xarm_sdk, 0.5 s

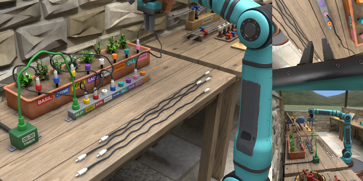R 647 -108 1089, -1 -3 -100, 99 -16 0, 22. Camera -297 969 1527, 61 -65 -46, -72 -69 1
arm.set_servo_cartesian([646.6, -108.4, 1089.0, -180.0, 1.9, 80.6])
arm.set_gripper_position(172)

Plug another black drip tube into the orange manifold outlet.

arm.set_servo_cartesian([597.1, -245.5, 1084.5, -179.7, 17.7, 85.6])
